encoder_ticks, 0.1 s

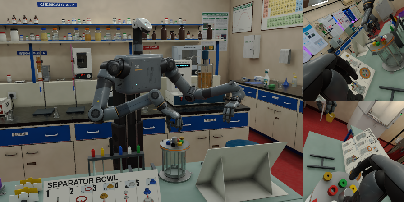R joints 8 31 -47 131 12 -76 31, 425 -23 277, -2 6 -100, 86 51 1, 22, tips 17 20 124, 26 73 125, 6 43 75, -13 41 67. L joints 7 37 15 93 91 -91 -69, 510 341 281, 12 -33 -94, -31 88 -35, 33, tips 17 -22 123, 26 -71 124, 6 -71 124, -13 -40 67. Torso joints 829. Base. Camera 1495 -996 730, -78 59 -20, 61 79 -2
2135,2399,1519,3543,2183,1179,2406,22,17,20,124,26,73,125,6,43,75,-13,41,67,2128,2469,2218,3111,3085,1015,1268,33,17,-22,123,26,-71,124,6,-71,124,-13,-40,67,829,0,0,2048

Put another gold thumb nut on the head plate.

2087,2482,1640,3592,2325,1216,2341,22,17,20,124,26,73,125,6,43,75,-13,41,67,2128,2469,2219,3111,3084,1015,1267,33,17,-22,123,25,-71,124,6,-71,124,-13,-40,66,829,0,0,2048
